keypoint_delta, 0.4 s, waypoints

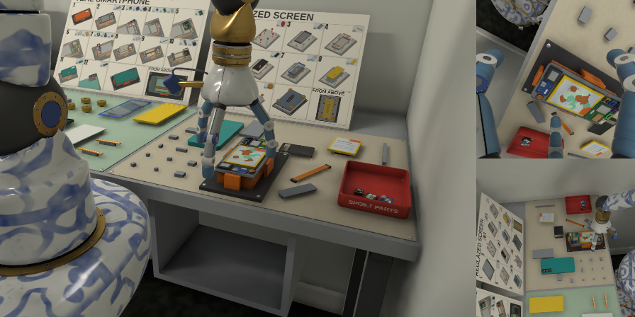R -11 258 582, -3 100 1, 35 0 94, 136, tips 0 -76 147, 66 38 147, -66 38 147. Base. Camera 324, 1 42 91, 100 -3 0

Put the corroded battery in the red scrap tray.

R505498506503501507497501491t500504499i495497499m505497499 B500500500
